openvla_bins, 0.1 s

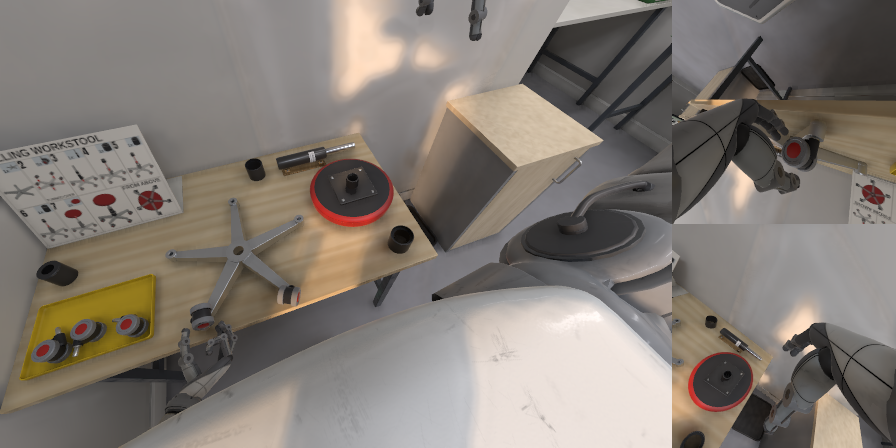R 188 -346 417, 0 54 84, -42 -76 49, 104, tips 9 -10 133, 26 112 135, 7 113 135, -11 43 72. L -324 264 608, -42 -76 49, -64 -13 -76, 65, tips 12 -10 134, 25 -91 135, 7 -92 135, -11 -43 70. Base. Head -25 57. Camera 1413, 0 -54 -84

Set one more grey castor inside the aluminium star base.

128 128 128 128 128 128 255 128 128 128 128 128 128 128 128 128 128 128 128 121 123 119 124 134 131 157 128 128 128 128 128 128 128 128 128 128 128 128 128 128 128 128 128
